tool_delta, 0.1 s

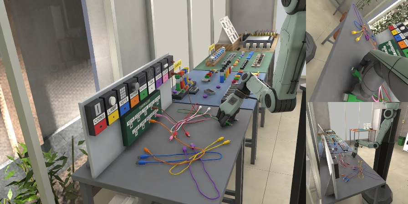R 333 699 1379, -20 94 28, -77 3 -64, 11, tips 22 35 129, 23 78 130, 8 52 90, -13 49 80. Base. Camera 1550, -3 36 93, 100 8 0

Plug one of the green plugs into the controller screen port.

R499498502500500500495t500504500i500495501m500501500r500500500 B500500500
